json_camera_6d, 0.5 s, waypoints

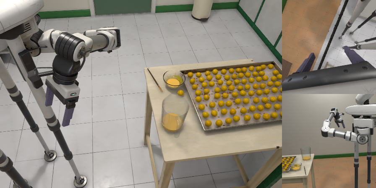R -264 57 749, -33 82 47, -68 -55 49, 96. Camera 948, 2 -67 -75
{"arm": {"position": [-0.264, 0.057, 0.749], "rotation": [-0.660, 0.161, -0.733, -0.676, -0.553, 0.487], "gripper": 0.096}}

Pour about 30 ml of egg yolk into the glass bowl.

{"arm": {"position": [-0.221, 0.068, 0.771], "rotation": [-0.495, -0.405, -0.768, -0.617, -0.458, 0.640], "gripper": 0.088}}
